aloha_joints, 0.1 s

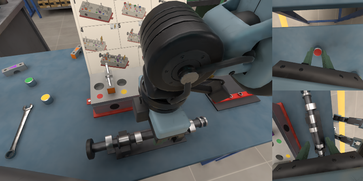R joints 143 16 -94 122 -71 81 -9, 340 -13 944, 0 0 -100, -93 -37 0, 54. L joints 128 108 -91 126 91 -96 -66, 298 514 878, -1 0 -100, 99 11 -1, 29. Torso joints 337. Base. Head 8 51. Camera 212 10 1231, 62 8 -78, 13 -99 0
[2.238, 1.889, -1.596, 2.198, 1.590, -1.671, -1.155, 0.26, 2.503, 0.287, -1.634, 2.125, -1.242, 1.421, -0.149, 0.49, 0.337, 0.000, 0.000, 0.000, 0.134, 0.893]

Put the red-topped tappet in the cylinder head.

[2.244, 1.865, -1.568, 2.209, 1.612, -1.698, -1.119, 0.00, 2.503, 0.288, -1.634, 2.126, -1.242, 1.421, -0.150, 0.49, 0.337, 0.000, 0.000, 0.000, 0.134, 0.892]
